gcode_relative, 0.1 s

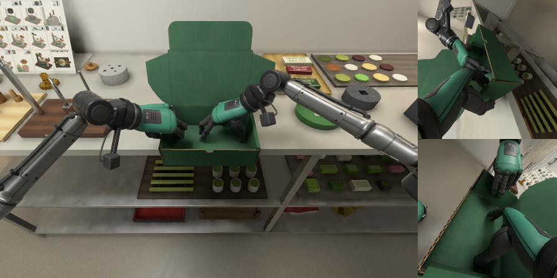R 530 -40 865, 2 4 -100, 12 99 4, 96, tips 14 -12 122, 24 106 124, 7 101 126, -10 40 66, -21 39 60. L 516 113 894, 47 2 -88, -14 99 -5, 30, tips 16 -27 123, 24 -73 125, 7 -72 126, -10 -41 63, -21 -40 57. Base. Head 0 41. Camera 130 -1 1304, 67 0 -74, 0 -100 0

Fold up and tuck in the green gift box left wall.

T1 G91 G1 X0.0 Y0.0 Z0.0 A0.0 B0.0 C0.0 S86.1
T1 M100 (thumb) 1.6 0.4 -0.3
T1 M100 (middle) -0.1 1.1 0.0
T2 G91 G1 X-0.8 Y1.2 Z1.1 A-0.5 B-0.3 C-2.2 S13.3
